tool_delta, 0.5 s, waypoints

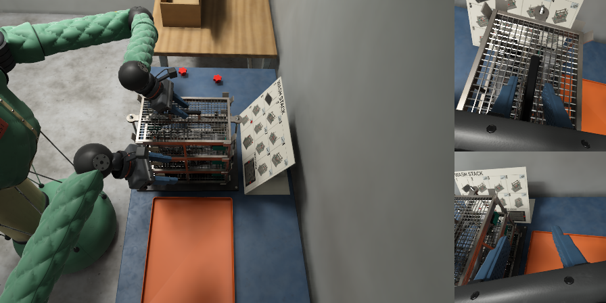R -118 784 427, 74 61 26, 33 0 -94, 60. L -101 851 695, 66 75 2, 3 0 -100, 36. Base. Camera 1221, 5 85 53, 100 -5 0

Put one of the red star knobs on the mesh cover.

R500500500 L526419497503503496524 B500500500
